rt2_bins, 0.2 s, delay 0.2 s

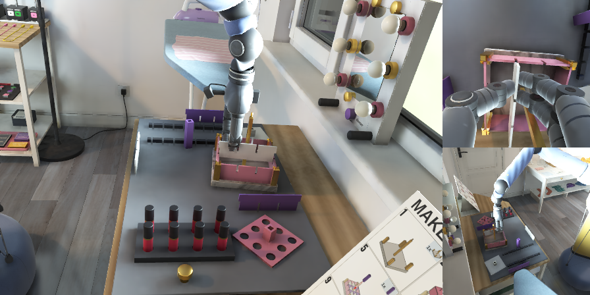R 490 -886 877, 8 5 -100, 77 63 9, 0, tips 0 -12 176, 15 10 178, -15 9 178. Base. Camera -219 -1343 1337, 71 49 -50, 61 -78 11

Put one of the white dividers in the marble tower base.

0 129 128 124 128 128 128 255 128 128 128 128 128 128 128 128 128 128 128 128
